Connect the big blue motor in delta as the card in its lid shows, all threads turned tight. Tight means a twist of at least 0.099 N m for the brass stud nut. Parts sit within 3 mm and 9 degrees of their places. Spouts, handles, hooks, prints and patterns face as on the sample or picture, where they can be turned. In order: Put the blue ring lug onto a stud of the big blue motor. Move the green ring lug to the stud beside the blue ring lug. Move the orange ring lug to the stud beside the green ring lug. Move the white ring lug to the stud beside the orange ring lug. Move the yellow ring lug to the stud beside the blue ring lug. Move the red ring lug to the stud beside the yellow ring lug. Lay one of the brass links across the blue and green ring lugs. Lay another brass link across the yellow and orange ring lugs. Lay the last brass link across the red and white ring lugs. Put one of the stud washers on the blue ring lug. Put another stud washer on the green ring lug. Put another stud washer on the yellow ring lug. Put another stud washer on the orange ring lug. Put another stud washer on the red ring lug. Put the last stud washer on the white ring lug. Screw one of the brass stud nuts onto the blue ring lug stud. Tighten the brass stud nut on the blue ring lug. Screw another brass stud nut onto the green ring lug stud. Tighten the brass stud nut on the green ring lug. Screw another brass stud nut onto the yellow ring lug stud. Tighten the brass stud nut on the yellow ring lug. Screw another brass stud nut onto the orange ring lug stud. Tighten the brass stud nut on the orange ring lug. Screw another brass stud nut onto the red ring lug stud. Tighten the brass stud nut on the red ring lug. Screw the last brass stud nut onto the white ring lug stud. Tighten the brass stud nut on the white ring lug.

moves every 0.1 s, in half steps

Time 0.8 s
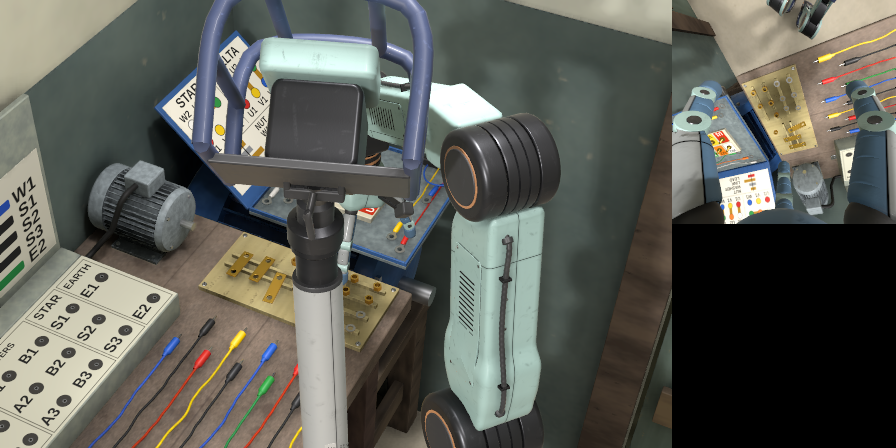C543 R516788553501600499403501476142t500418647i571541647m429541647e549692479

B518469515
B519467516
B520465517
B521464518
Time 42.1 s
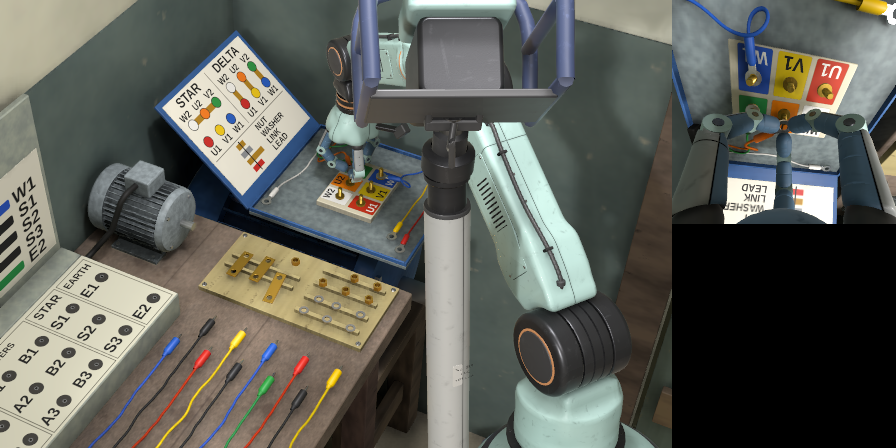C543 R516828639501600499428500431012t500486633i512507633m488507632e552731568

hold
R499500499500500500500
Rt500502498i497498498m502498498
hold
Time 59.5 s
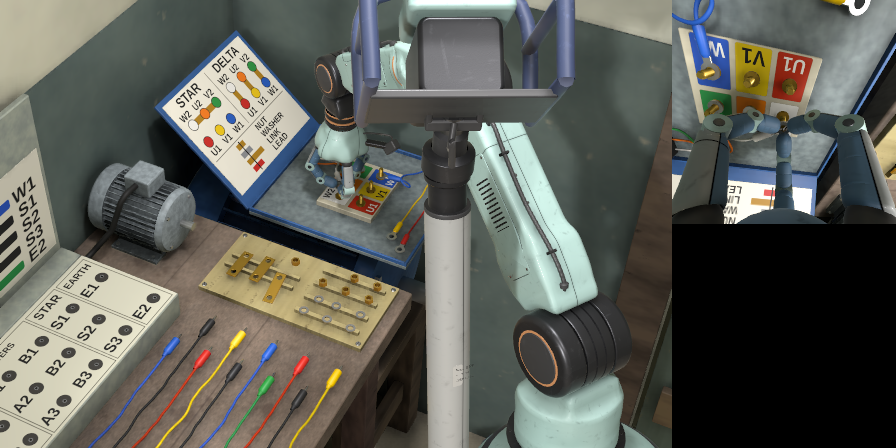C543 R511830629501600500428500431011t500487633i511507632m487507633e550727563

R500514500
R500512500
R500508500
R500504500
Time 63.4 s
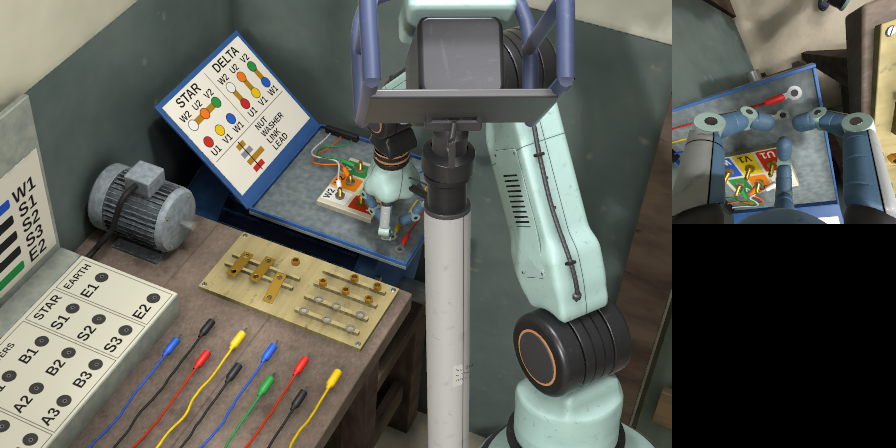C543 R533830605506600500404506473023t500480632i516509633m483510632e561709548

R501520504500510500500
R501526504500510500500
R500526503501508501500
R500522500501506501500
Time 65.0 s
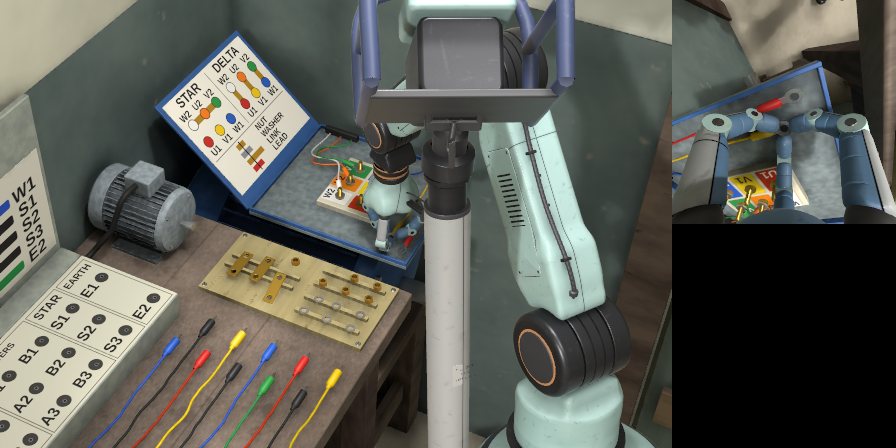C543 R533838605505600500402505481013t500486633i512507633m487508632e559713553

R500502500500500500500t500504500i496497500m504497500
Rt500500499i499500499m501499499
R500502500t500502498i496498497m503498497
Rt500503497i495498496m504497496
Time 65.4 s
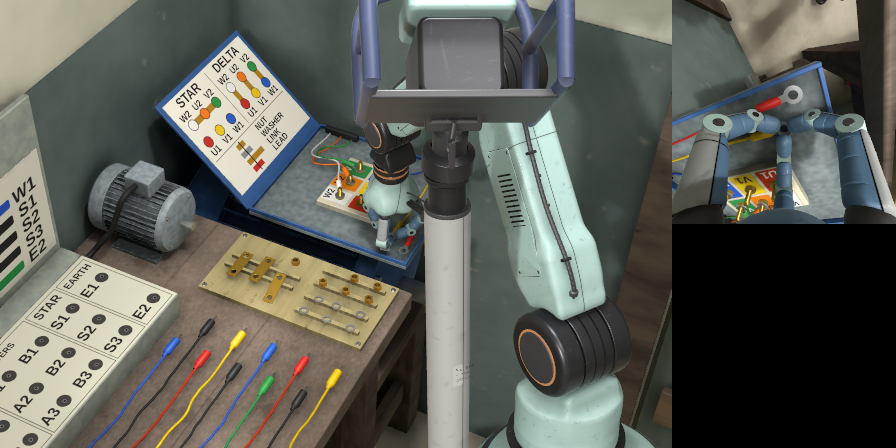C543 R533838605506600500402506481011t500487632i512506632m487507632e559713553

Ri496498497
Rm504498498
hold
hold
R500494500
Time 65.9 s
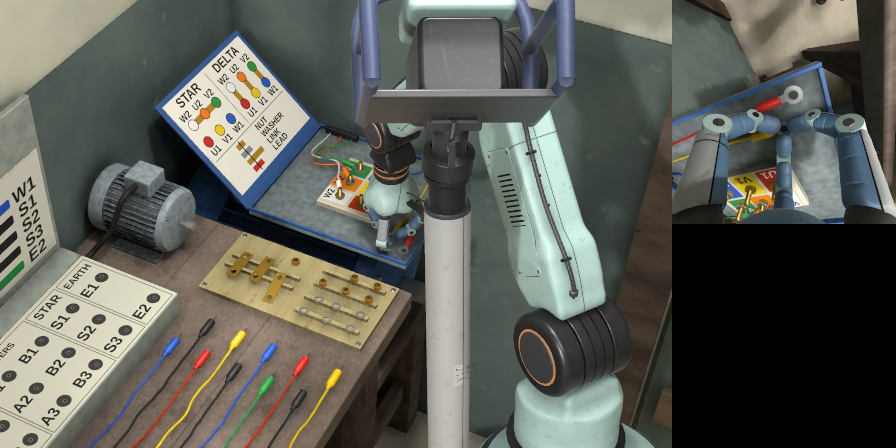C543 R533838605506600500402506481011t500487632i512506632m488507632e559713553

R500484500500502500500
R500476500500510500500
R500472503501518501500
R496462516500526503500
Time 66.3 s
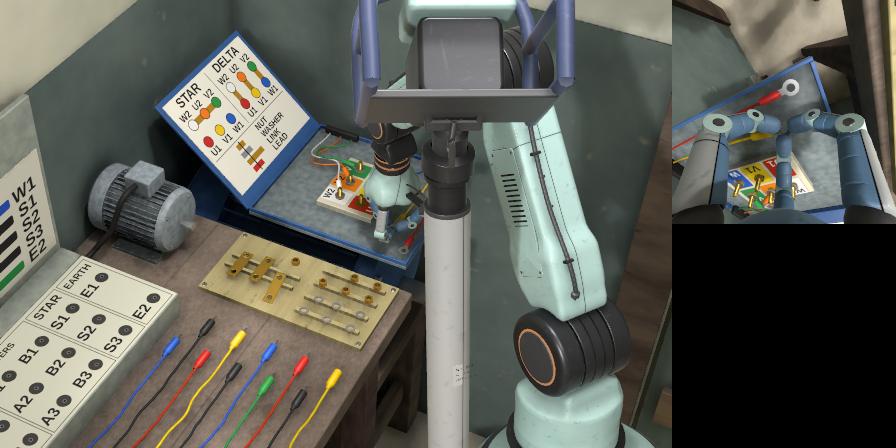C543 R533833606505600500401505490011t500487632i512506632m488507632e560711550

R490452530500532503500
R483454554500534503500
R478464577501536501500
R477480586501536501500
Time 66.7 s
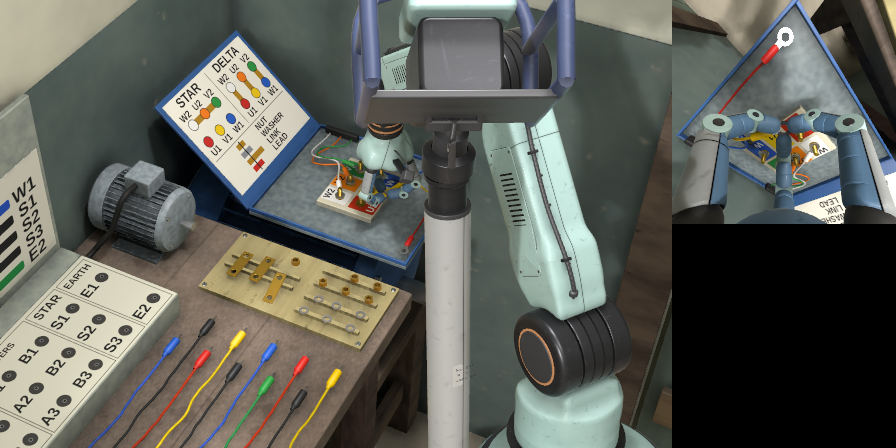C543 R529824619503600500402504517011t500487632i512506632m488507632e560713553

R477494581500534503500
R481508568500534503500
R485516552501536504500
R490520530501536504500
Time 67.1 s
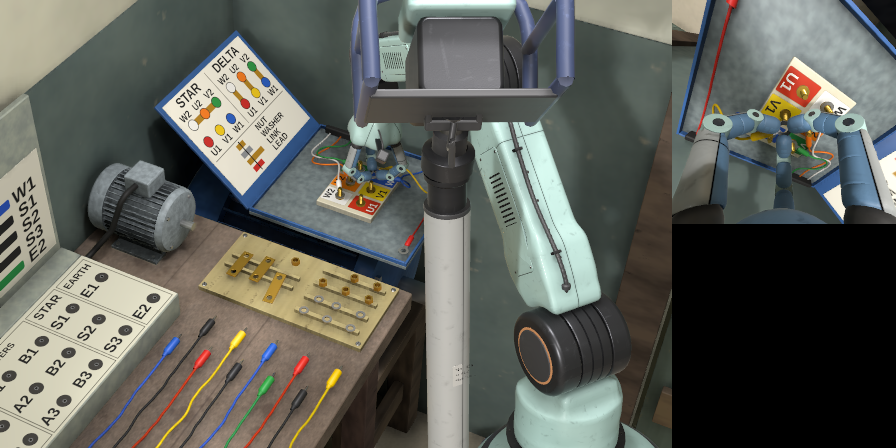C543 R525826633501600499410501543011t500487632i512506632m488507632e557722563

R497520511501534501500
R500516503501528501500
R500510500501520501500
R500504500501512501500t500502499i496499497m503500499
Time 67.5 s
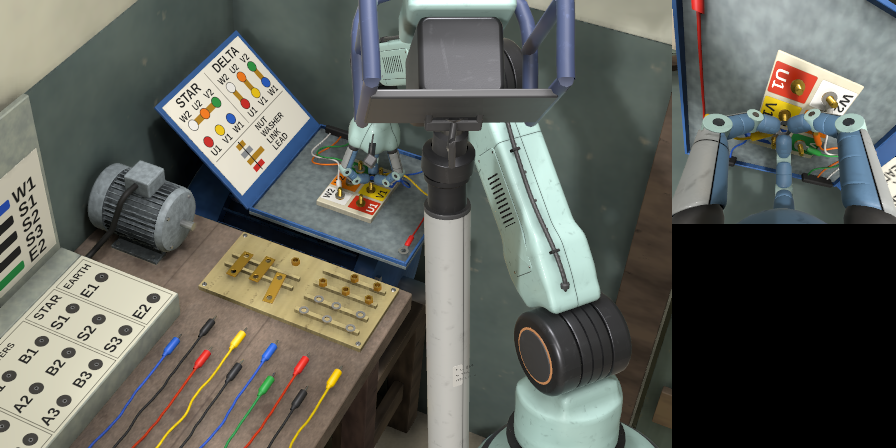C543 R525829634500600499420501560011t500487632i512506632m488507632e557724564

Rt500501499i496499498m502500500
R500500500
hold
hold
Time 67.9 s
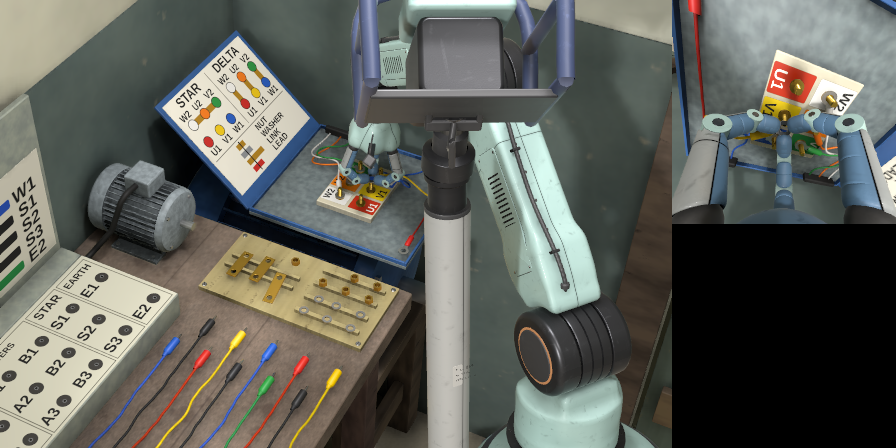C543 R525829634500600500420500560012t500486632i512506632m488507632e557724564

R499506499m502499499
R499510499
R499512499
R500514500t500502499m503499499
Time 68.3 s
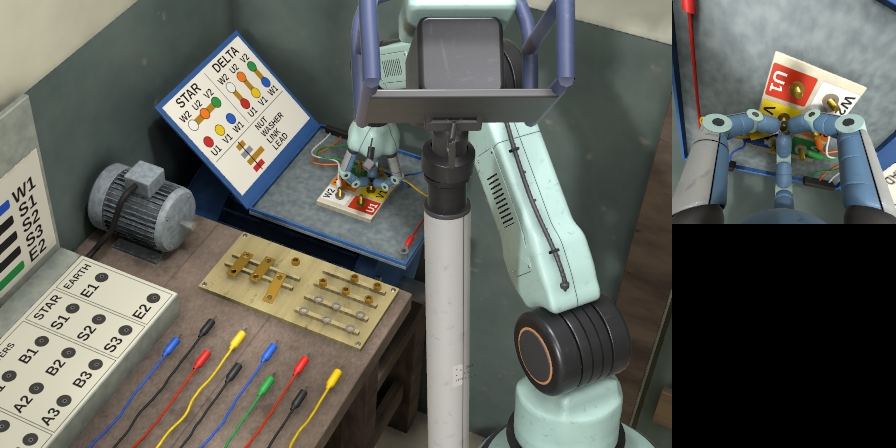C543 R525831634500600500420500560011t500486632i511506632m487507632e556725565

R500512500i496498497
R500508500
Rm503499498
Rm504499498
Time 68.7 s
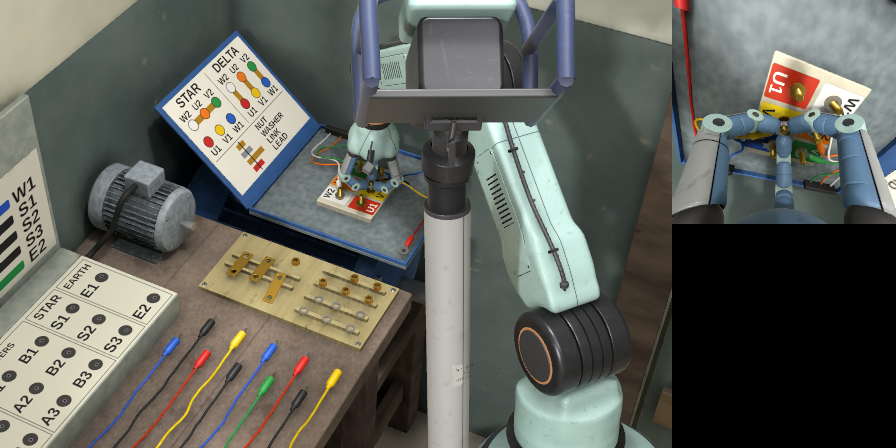C543 R525832634500600500420500560011t500486632i511507632m487507632e556726565

hold
hold
Rt500501499i498499498m502500499
Rt500500499i499500500m500499500
Rt500498500i502501500m498501500
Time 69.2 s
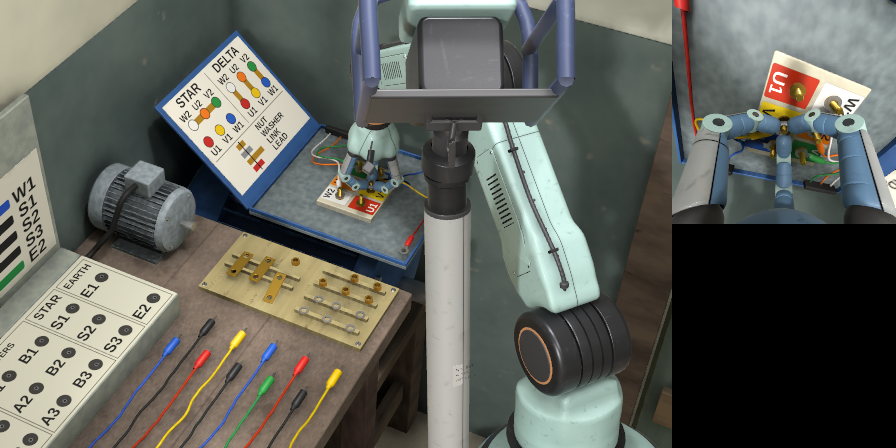C543 R525832634500600500420500560012t500486632i511507632m487507632e556726565

Rt500495500i504502500m496502500
Rt500491500i508505500m493505500
R500502500t500493500i507504500
Rm497502500
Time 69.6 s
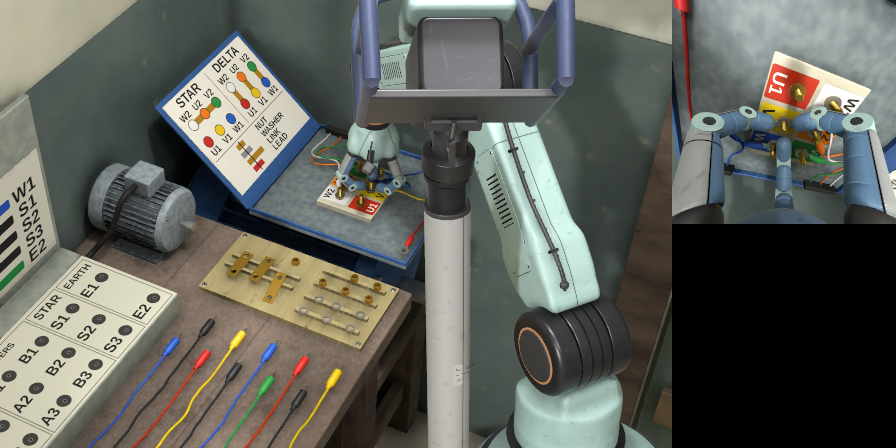C543 R525832634500600500420500560027t500478632i518510632m481511632e556726565

hold
hold
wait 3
R500486500t500490501i510506503m490506503
R500472497t500486508i515509511m485509511
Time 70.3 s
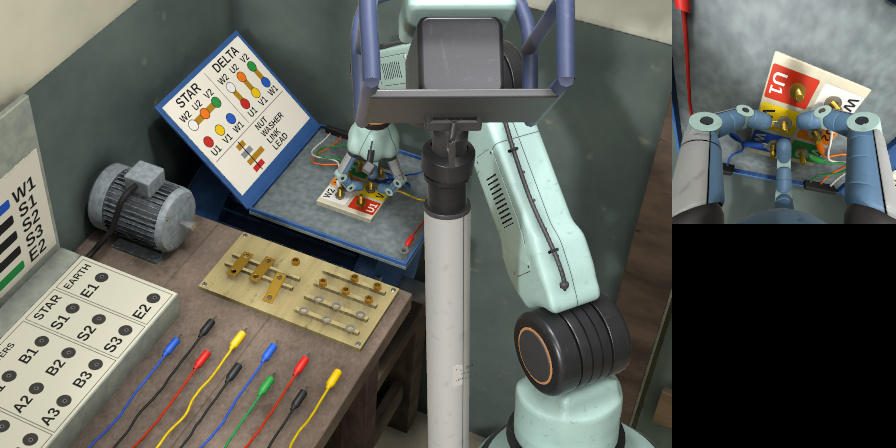C543 R525831634500600500420500560034t500475633i522513633m478512633e556725565

R503460483500498503500t500484512m487508511
R505454463501496504500i510505509m490506509
R509456436504492507500
R513470412503492508500t500497502i502501502
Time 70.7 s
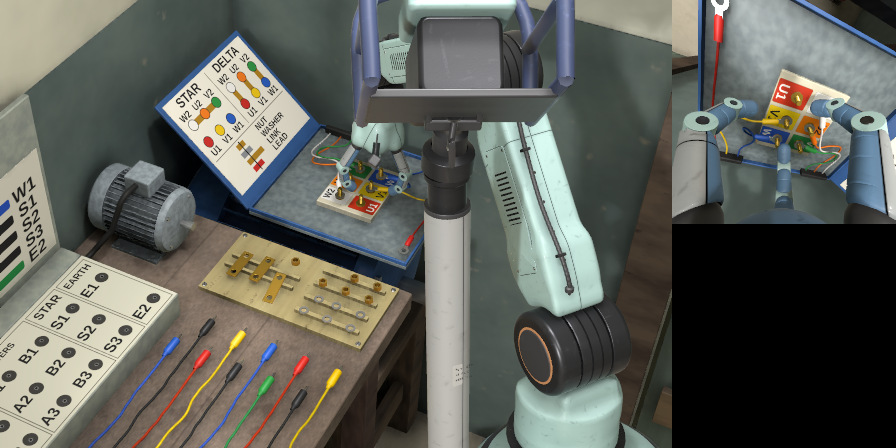C543 R526822626496600502418496557068t500459645i537521645m463522645e560715556

R515486402503492508500t500499500
R513500407506492508500t500498500
R512510422506492508500
R508518441503492508500
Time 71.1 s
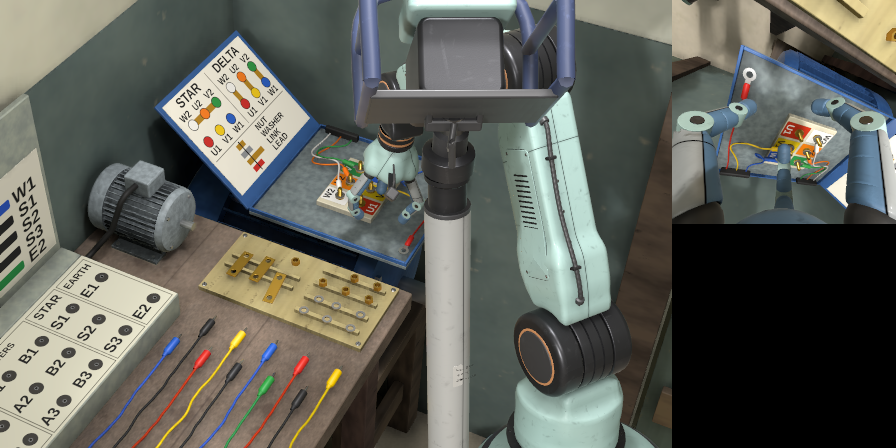C543 R528821606489599506415488552070t500457645i537521646m462522646e566704542

R505522466503490508500
R503522486506490508500
R501518496504494507500
R501512499503496506500
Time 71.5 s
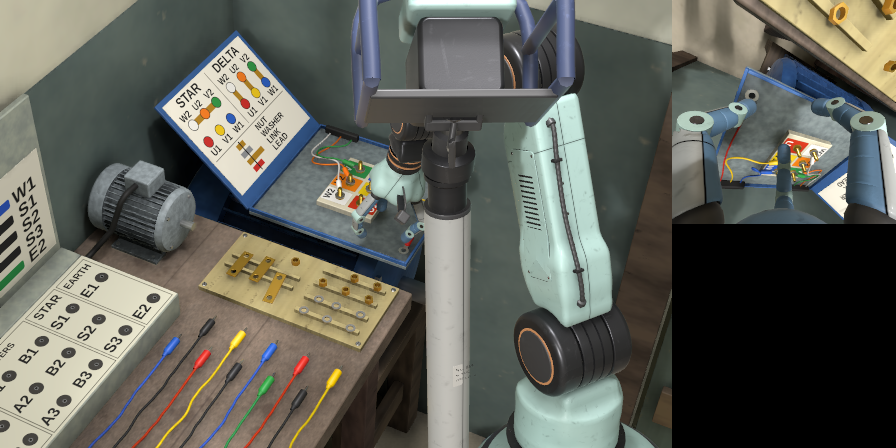C543 R529826601483598508413481546071t500457645i537521646m462522646e567703540

hold
hold
hold
hold
hold
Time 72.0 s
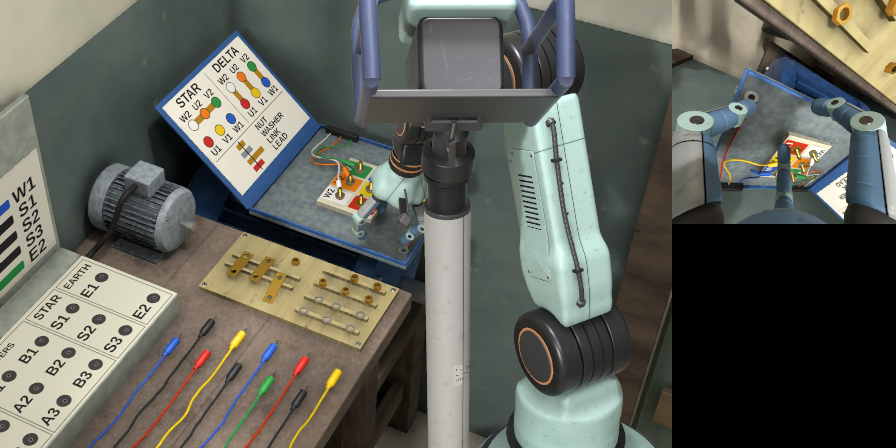C543 R529827601481598509413480545071t500457645i537521646m462522646e567703541

R500512503
R499522504
R497522503
R500520500
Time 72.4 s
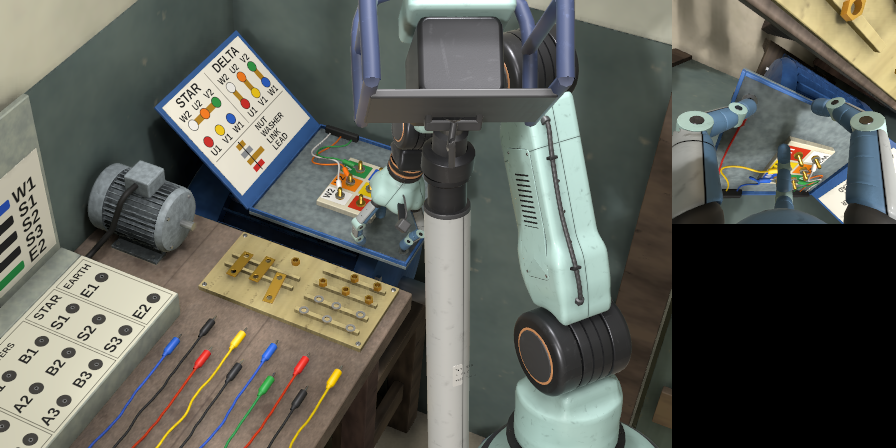C543 R529831601481598509413480545071t500457645i537521646m462522646e566704543

R500516500
R500510500
R497504503
R494502506
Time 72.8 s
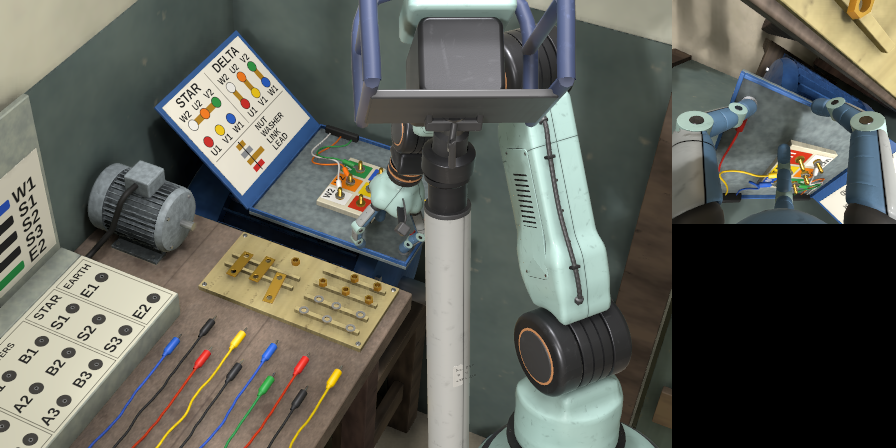C543 R528832602482598509413480545070t500457645i537521646m462522646e566705544

R490502510
R487502513
R486502517
R485502519
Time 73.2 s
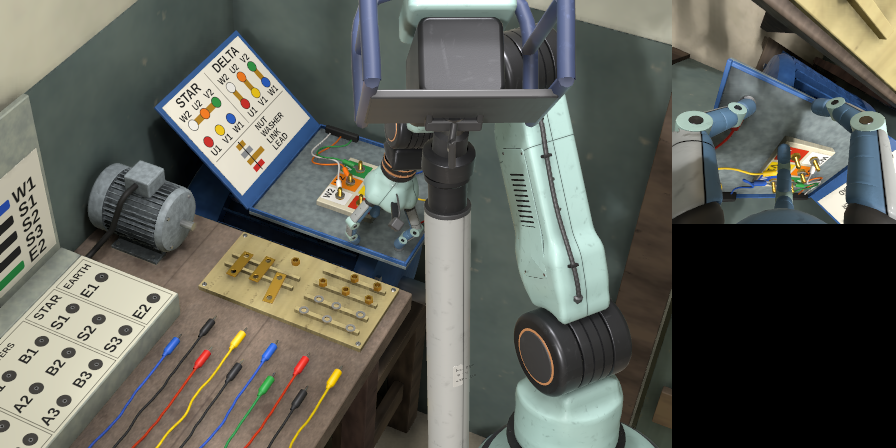C543 R526832605482598508413480545071t500456645i537521646m462522646e564707546

R487502513
R493502507t500501501
R497498503
R499494501
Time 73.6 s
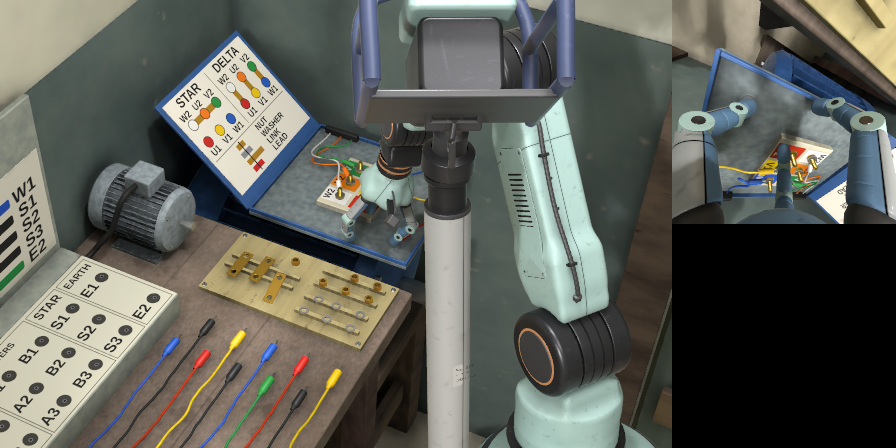C543 R525832606482598509413480545070t500457646i537521646m462522646e563708547

R499488501
R500484500
R500488500
R500496500t500500499
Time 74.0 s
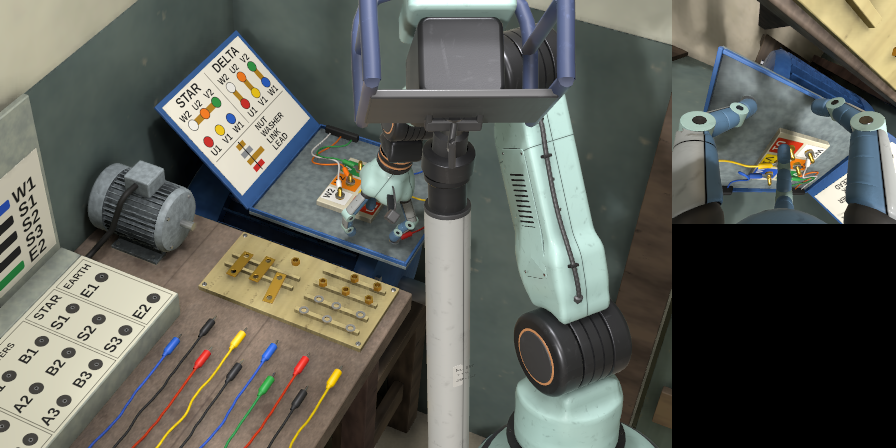C543 R525830606481598509413480545070t500457646i537521646m462522646e564707546

hold
hold
hold
R503492497497500497500t500506494i490494487m511494487
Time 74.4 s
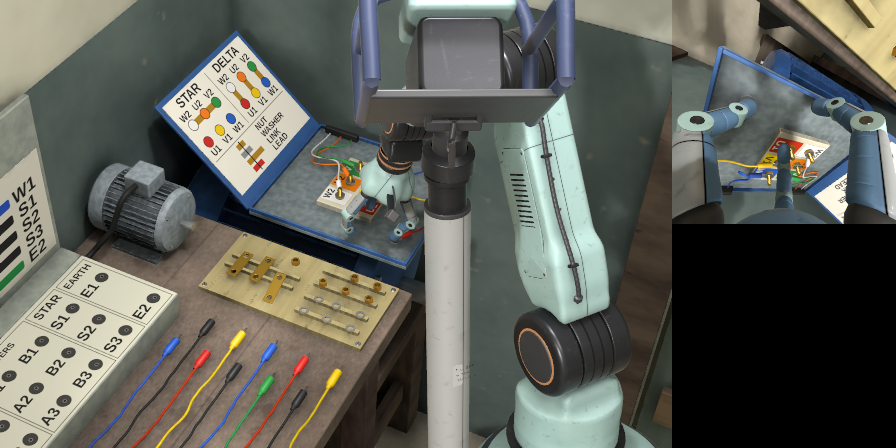C543 R525829606482598508413480545069t500458645i537521645m463521645e564707546

R508484494497500494500t500511490
R521484487496500490500t500511489i491495490m509495490
R535490481494502489500t500508493i492495497m508495497
R535498481494502489500i491495499m508495499
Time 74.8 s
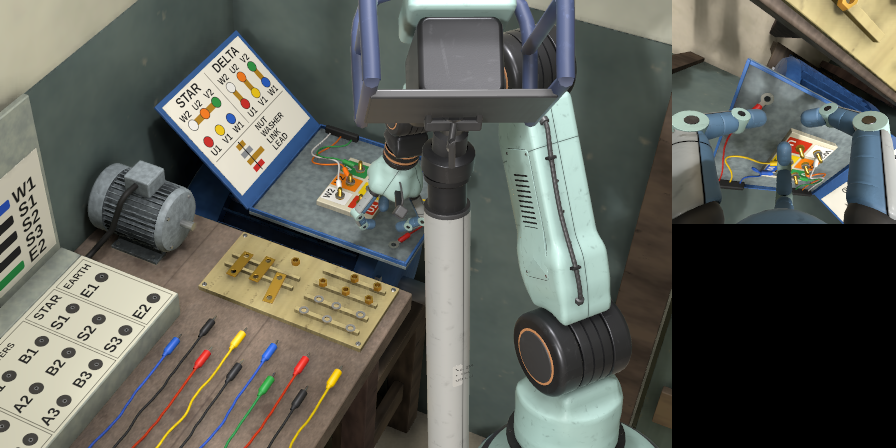C543 R530827603489599505412488547039t500471633i523513633m477514633e566705543

R531506483494502489500t500503498i495497499m505497499
R518512490493502487500t500505499i495497499m505497499
R506514497493500487500t500506500
R500512500496500490500t500506500
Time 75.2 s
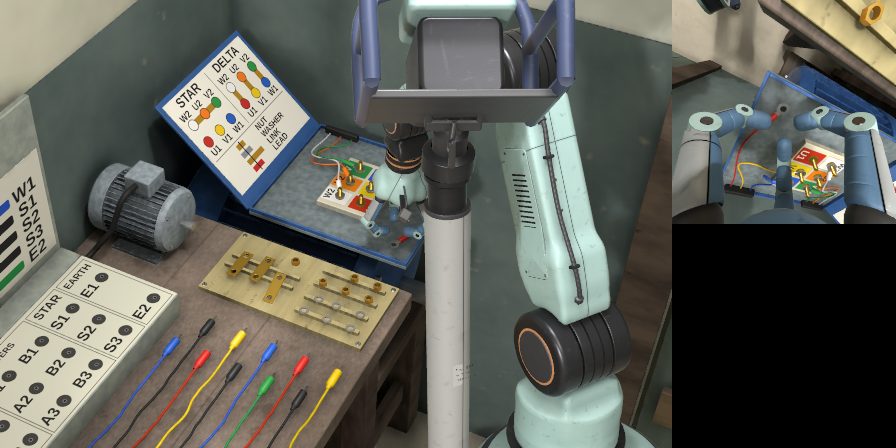C543 R534829601497600500412498547026t500477632i517510632m482510632e565706545

R500510500496502493500
Rt500500499i498499499m502499499
Rt500503498i493496497m507496497
Rt500501500i498499500m502499500
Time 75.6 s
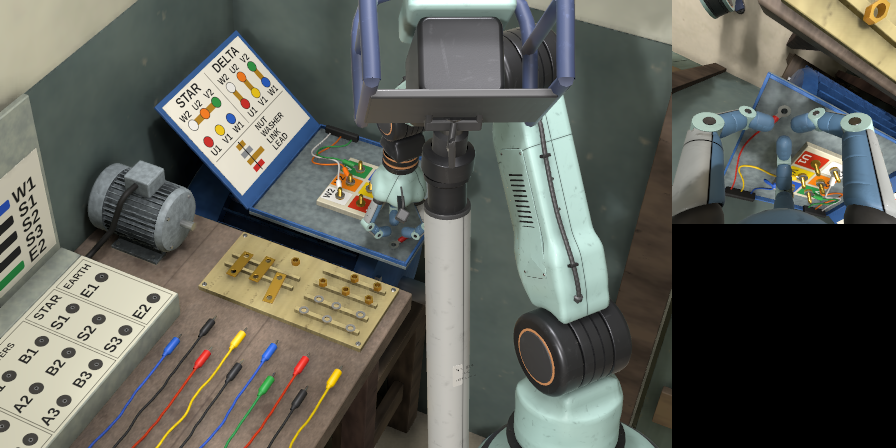C543 R534830601500600499412500548018t500480631i513508631m486508631e564707546

Rt500504499i496498498m505497498
Rt500500502i504502502m496502502
hold
hold
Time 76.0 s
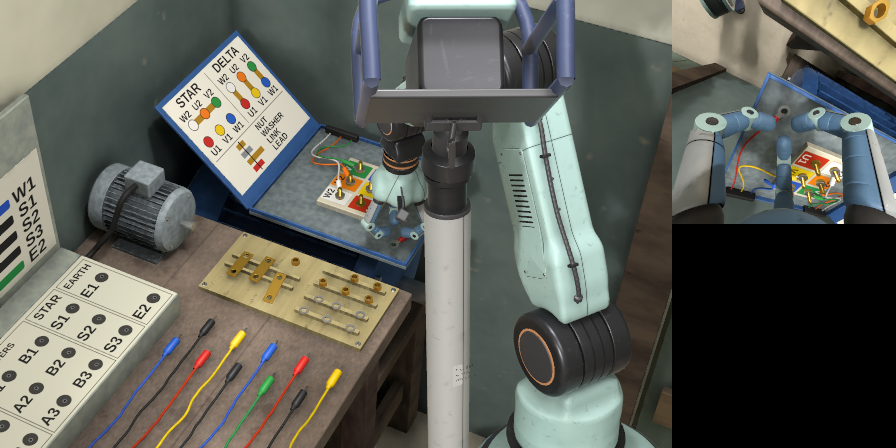C543 R534830601500600499412500548021t500481633i516509632m484509632e564707546

R500510497499498499500
R500520494496496499500
R499524496493494499500
R500524500493496499500
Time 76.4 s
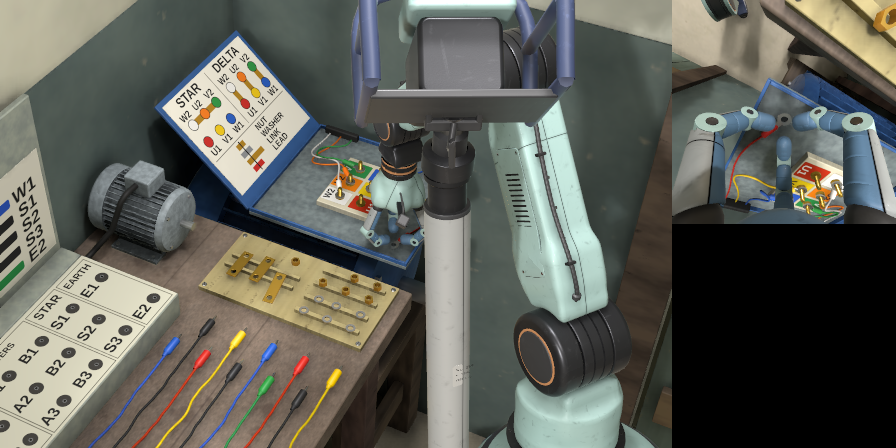C543 R534834600501600495411503545022t500481633i517509632m483510633e562709548

R500522500496498499500
R500518500
R500514500
R500508500
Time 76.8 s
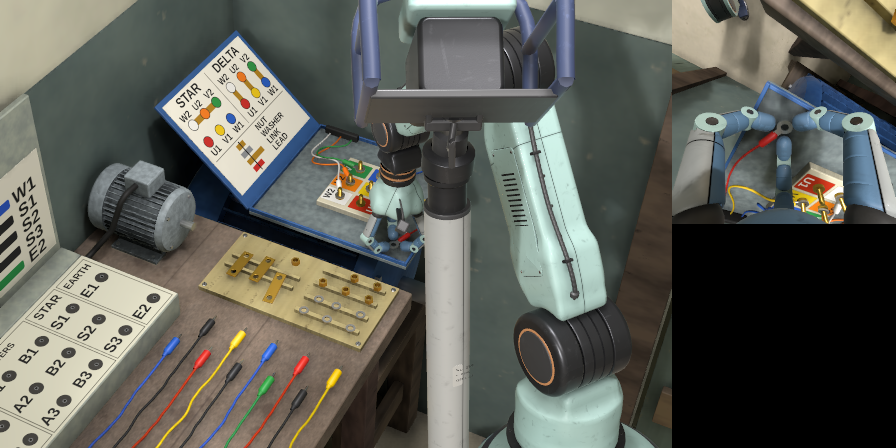C543 R534838600501600494411504545022t500481633i517509632m483510633e561711551

hold
hold
R500502500t500506500i496498500m504498500
hold
Rt500505500i496498500m504498500
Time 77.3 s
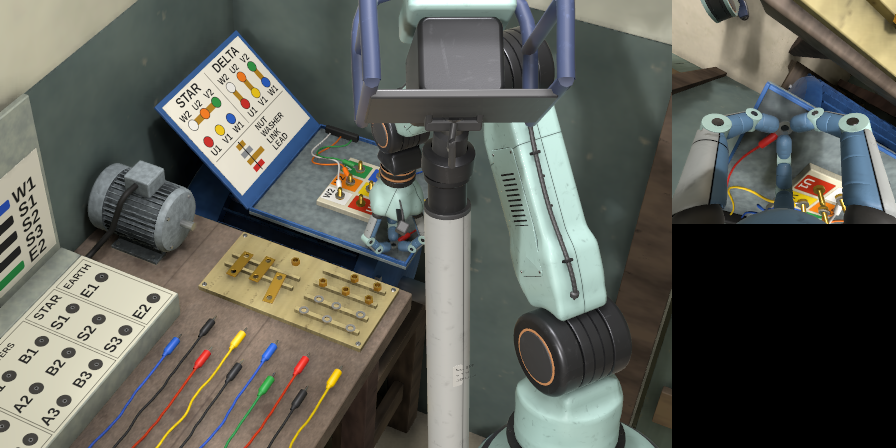C543 R534838600501600494411504545015t500486633i514508633m486508633e561711551

Rt500505500i496498500m504497500
Ri496498500m504497500
Rt500500499i499499499m501500499
Rt500502497i496498496m503498497
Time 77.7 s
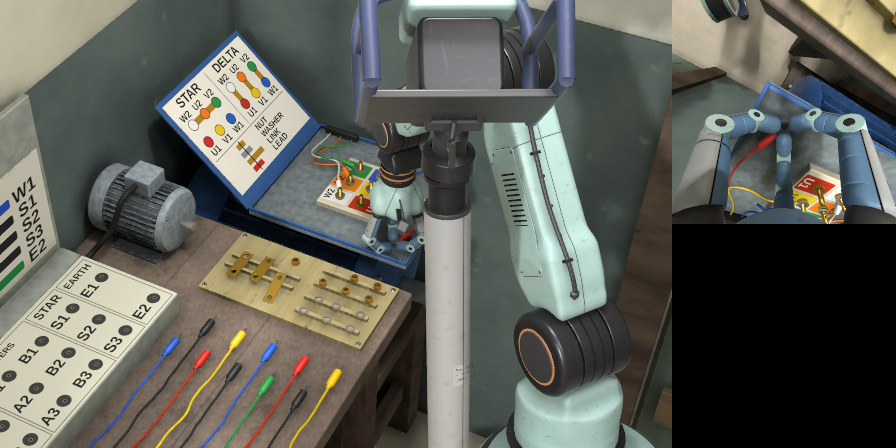C543 R534838600501600494411504545012t500487633i513507633m488507633e561711551

Rt500503496i495497495m504498496
hold
Rt500503498m504498498
Ri495497497
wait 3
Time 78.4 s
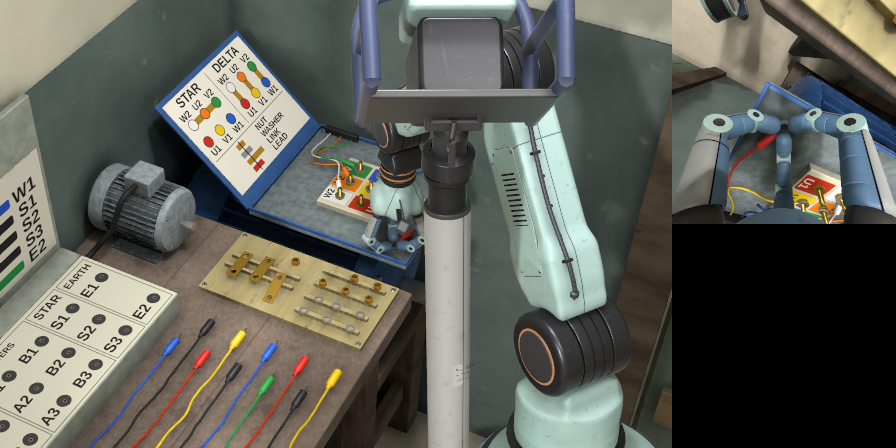C543 R534838600501600494411504545012t500487633i513507633m488507632e561711551

R500494500
R500486500
R500478500500504500500
R499474501501510501500
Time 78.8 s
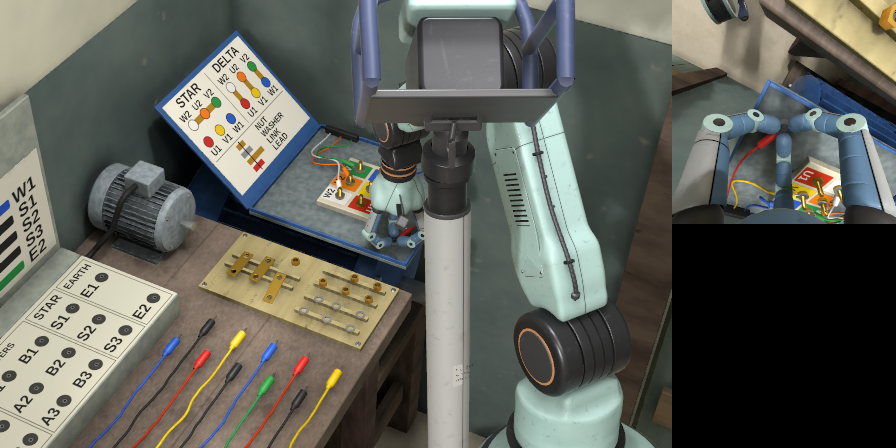C543 R534834600501600494412504547012t500487633i513507633m488506632e562710550

R493462510503516500500
R485452524501518499500
R474456547501520499500
R464466565503520500500
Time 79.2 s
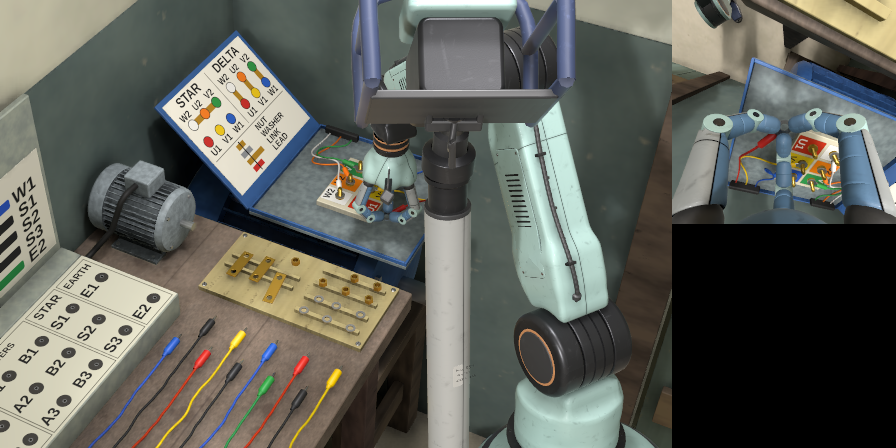C543 R530825608501600496419503559012t500487633i513507633m488506632e562709549

R457480572503520500500m503499499
R460494570501520501500
R467508560501520501500
R475516543503520500500
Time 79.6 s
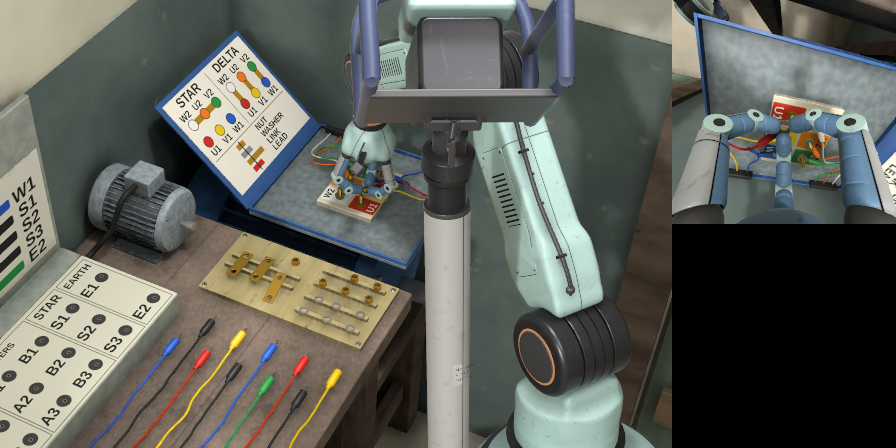C543 R522825622500600497429503571012t500487632i512507633m488507633e557717557

R485518524504518501500i496497497m503500499
R493518510504518501500t500502499
R500514503503516500500
R500512500503512500500
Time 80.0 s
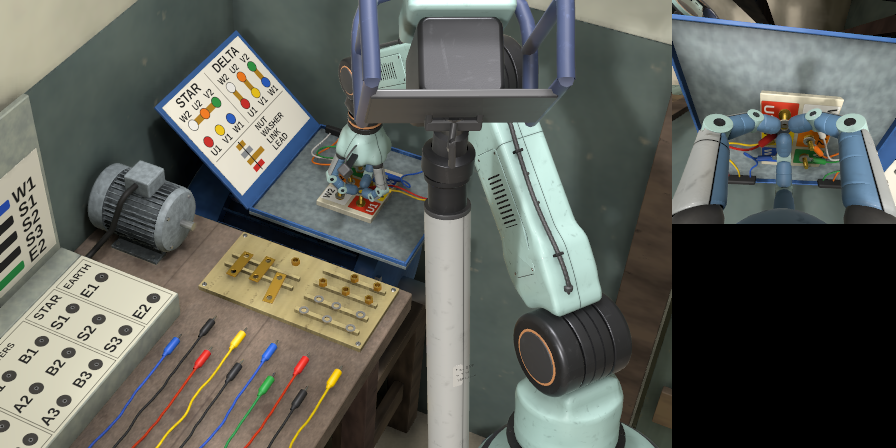C543 R520828624500600499439501579012t500487633i513507633m488507633e556720559

R500506500501506501500
hold
hold
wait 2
R500504500
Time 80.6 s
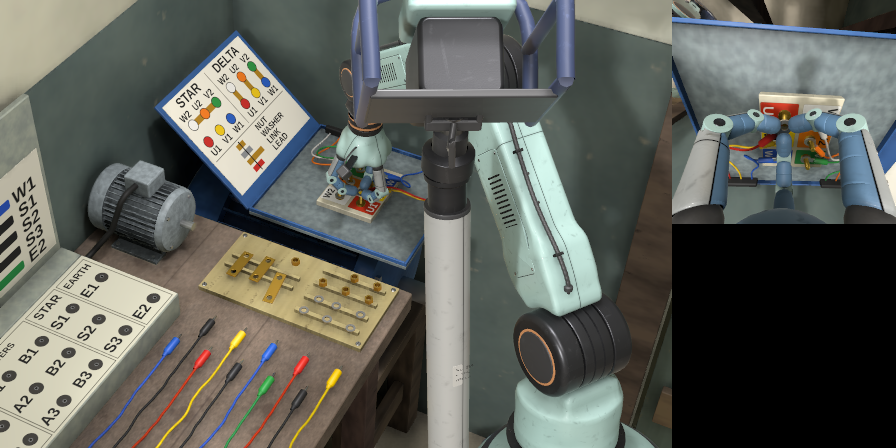C543 R520829624499600499440500580012t500487633i513507633m488507633e556720559

R501508501
R501508501
R501508501
R500508500
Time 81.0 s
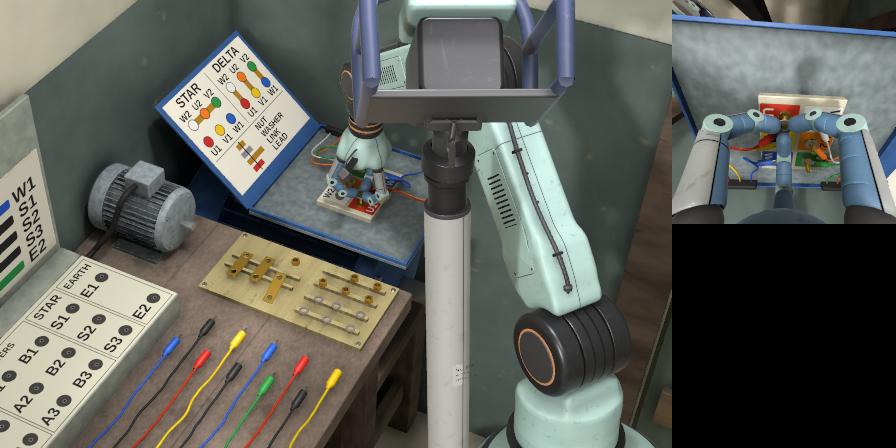C543 R520830624499600499440500580012t500487633i513507633m488507633e555721560

R500506500
hold
hold
hold
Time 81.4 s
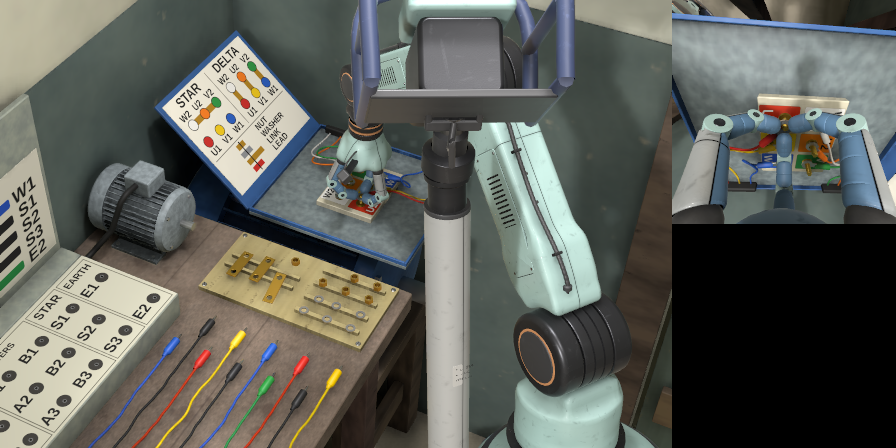C543 R520831624499600499440500580012t500487633i513507633m488507633e555721560

Rt500501500i498499499m501499499
Rt500500499i500501500m500499500
Rt500498500i502501500m498501500
Rt500495500i504502500m496502500
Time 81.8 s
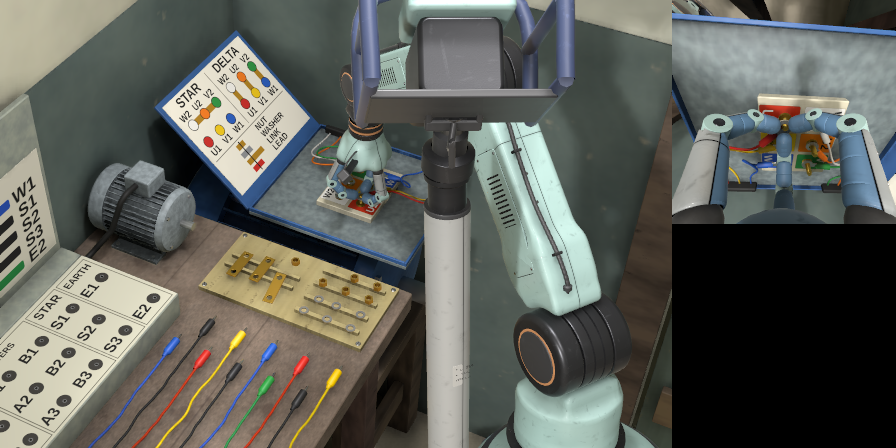C543 R520831624499600499440500580013t500487632i513507633m487507633e555721560

Rt500491500i507504500m492505499
Rt500492500
Rm496502500
hold
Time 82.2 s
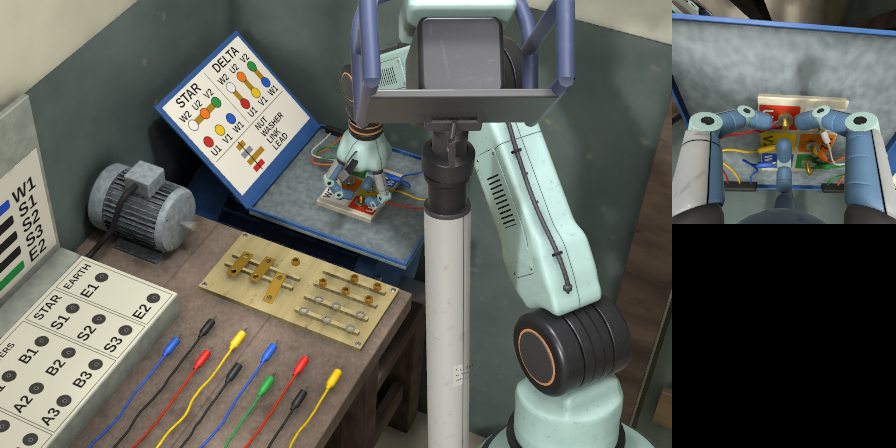C543 R520831624499600499440500580030t500477633i520511633m480512632e555721560

hold
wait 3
R500488500t500499500i501501500m499500500
R497474497
R487462482501496499500
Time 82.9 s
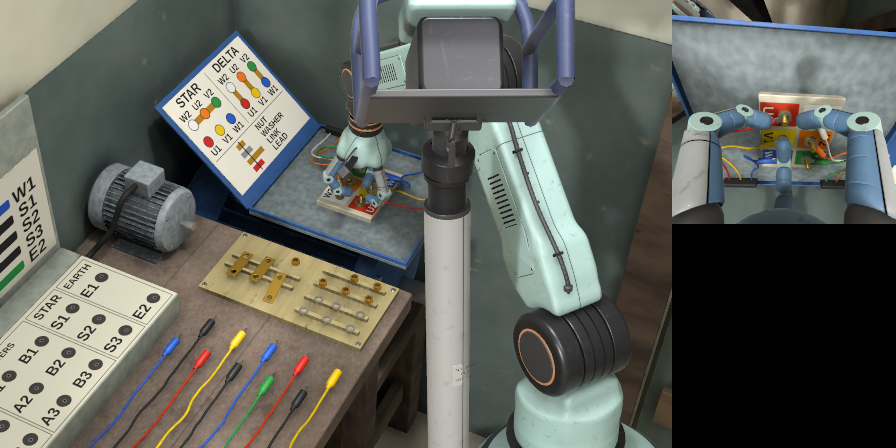C543 R520828624499600499440500580031t500476633i521512633m479512633e556720559

R473458462503492497500
R457460441504488499500
R448468427504484499500
R444478417504482496500
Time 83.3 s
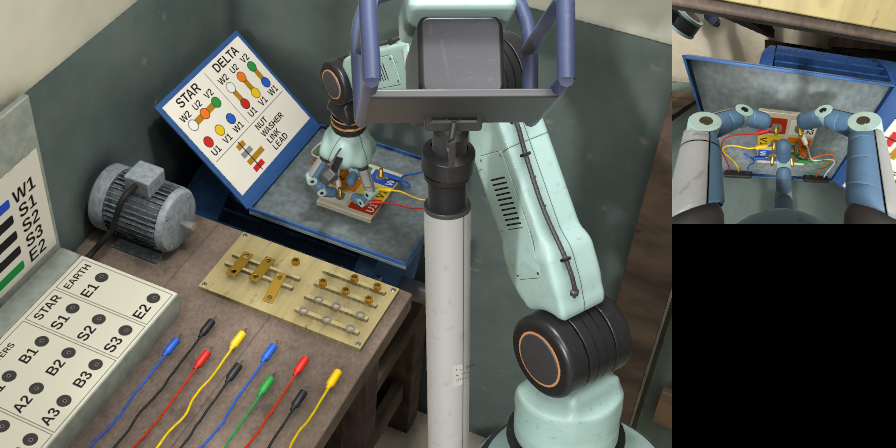C543 R512820613501600503433498575032t500476633i521512633m479512633e555713550

R441486414504482496500
R438492414504482499500
R438496414504484499500
R440500413503484497500
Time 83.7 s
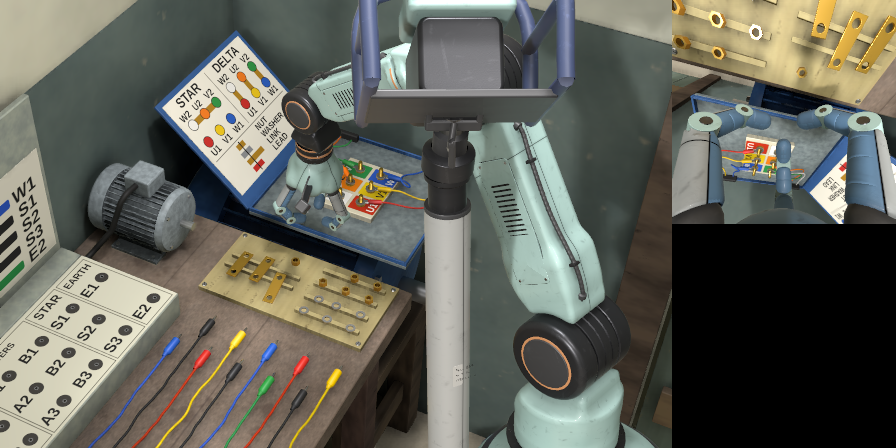C543 R498818594503600507424497565032t500476633i521512633m479512633e552708541

R441504417504482496500
R441510420504482496500
R447516423503484497500
R457522438503484497500
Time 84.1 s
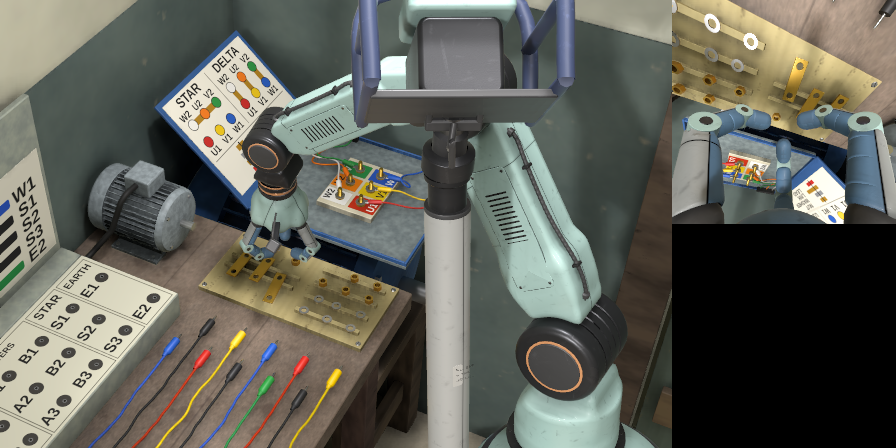C543 R486820576505599511416498554032t500476633i521512633m479512633e546708535

R469524455504482496500
R481524473504482496500
R491522489503484497500
R497518497503486497500
